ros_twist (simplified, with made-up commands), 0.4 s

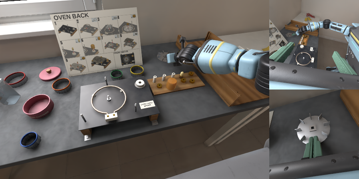R 780 -385 818, 76 -1 -65, -2 -100 0, 1. L 499 208 1220, 0 -95 -33, -100 0 0, 110. Base. Head -14 49. Camera 198 -19 1285, 64 -16 -75, -25 -97 0

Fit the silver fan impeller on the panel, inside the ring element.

right_twist: {linear: {x: -0.028, y: 0.022, z: 0.062}, angular: {x: 0.00, y: 0.00, z: 0.00}}
right_gripper: {position: 0.000}
left_twist: {linear: {x: 0.000, y: 0.000, z: 0.000}, angular: {x: 0.00, y: 0.00, z: 0.00}}
left_gripper: {position: 0.110}
cmd_vel: {linear: {x: 0.000, y: 0.000}, angular: {z: 0.000}}
head: {pan: 0.00, tilt: 0.00}
